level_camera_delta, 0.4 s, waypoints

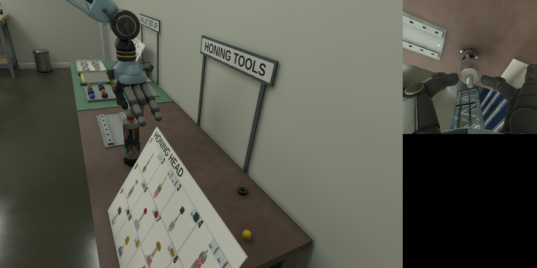R -218 361 789, 1 100 -1, 71 -2 -70, 44, tips 0 -35 158, 30 122 160, 0 33 160, -30 121 160. Camera 580, 4 48 88, 100 -9 0

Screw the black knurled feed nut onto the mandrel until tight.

R505492502500496500501t500500501i500503498m500500500r500502498
